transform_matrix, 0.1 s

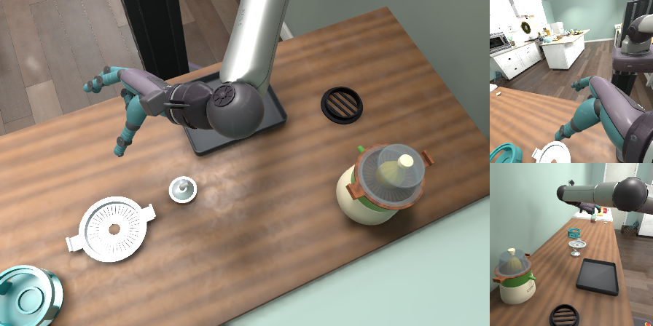R 513 -210 307, -8 -75 -66, -99 -2 15, 96, tips 15 -12 123, 23 106 124, 6 106 125, -10 40 71, -22 38 64. Camera 864 -156 847, -32 20 -92, 42 91 5
matrix: 0.126 -0.989 -0.079 0.513 -0.661 -0.025 -0.750 -0.210 0.740 0.147 -0.656 0.307; gripper: 0.096; thumb: 0.015 -0.012 0.123; index: 0.023 0.106 0.124; middle: 0.006 0.106 0.125; ring: -0.010 0.040 0.071; little: -0.022 0.038 0.064

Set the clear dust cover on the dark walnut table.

matrix: 0.138 -0.988 -0.071 0.515 -0.662 -0.038 -0.748 -0.206 0.736 0.150 -0.660 0.307; thumb: 0.015 -0.006 0.123; index: 0.023 0.098 0.125; middle: 0.006 0.100 0.125; ring: -0.010 0.041 0.066; little: -0.021 0.039 0.060
